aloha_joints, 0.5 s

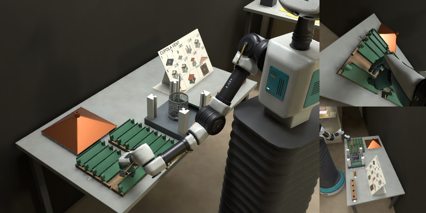R joints 32 -2 43 -41 -77 81, 514 -320 51, -19 -6 -98, 29 -96 0, 14, tips 15 32 124, 23 61 126, 6 61 125, -10 41 66, -21 39 60. Torso joints 458. Base. Camera 1013 698 1222, -44 -68 -58, -84 54 1
[0.551, -0.030, 0.746, -0.723, -1.345, 1.414, 0.15, 0.015, 0.032, 0.124, 0.023, 0.061, 0.126, 0.006, 0.061, 0.125, -0.010, 0.041, 0.066, -0.021, 0.039, 0.060, 0.458, 0.000, 0.000, 0.000]

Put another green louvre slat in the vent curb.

[0.552, -0.032, 0.733, -0.726, -1.335, 1.424, 0.09, 0.015, 0.037, 0.124, 0.023, 0.055, 0.126, 0.006, 0.056, 0.125, -0.010, 0.041, 0.066, -0.021, 0.039, 0.060, 0.458, 0.000, 0.000, 0.001]
